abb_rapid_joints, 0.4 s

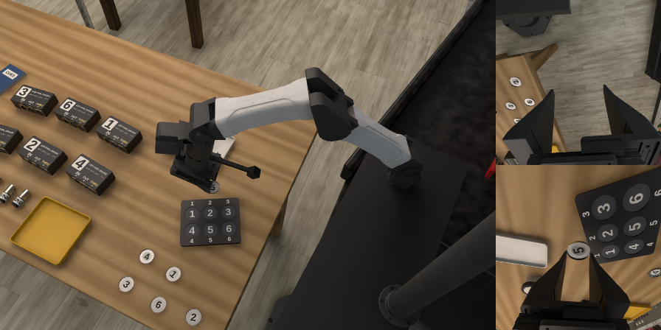R joints 33 50 58 61 94 21, 461 -38 63, 19 4 -98, -20 98 0, 35. L joints -29 4 103 72 90 -27, 277 440 164, 2 1 -100, -3 100 1, 75. Camera 132 333 953, 27 -45 -85, -86 -51 0
T_ROB_R: MoveAbsJ [32.7,50.1,57.9,61.3,94.0,20.7], vmax, fine, tool0;
T_ROB_R: g_MoveTo 35.0;
T_ROB_L: MoveAbsJ [-28.5,4.2,102.7,71.8,89.8,-27.0], vmax, fine, tool0;
T_ROB_L: g_MoveTo 75.0;

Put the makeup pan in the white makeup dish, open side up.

T_ROB_R: MoveAbsJ [23.6,49.8,58.1,59.9,92.1,11.8], vmax, fine, tool0;
T_ROB_R: g_MoveTo 32.9;
